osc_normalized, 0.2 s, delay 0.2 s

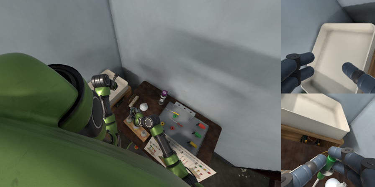R 322 247 283, 45 76 -47, 83 -15 54, 4, tips 0 -11 146, 12 9 147, -12 12 148. L 399 482 411, 46 63 -63, 14 -75 -65, 40, tips 0 29 145, 12 -28 146, -12 -27 147. Base. Camera 91 36 1043, 45 26 -86, 50 -87 0

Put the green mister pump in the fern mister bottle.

[-0.028, -0.004, -0.045, 0.036, 0.022, 0.004, 1.00, 0.000, 0.000, 0.000, 0.000, 0.000, 0.000, 0.000, 0.000, 0.000, 0.000, 0.000, 0.000, 0.000, 0.000, 0.000, 0.37, 0.000, 0.000, 0.000, 0.000, 0.000, 0.000, 0.000, 0.000, 0.000, 0.000, 0.000, 0.000]
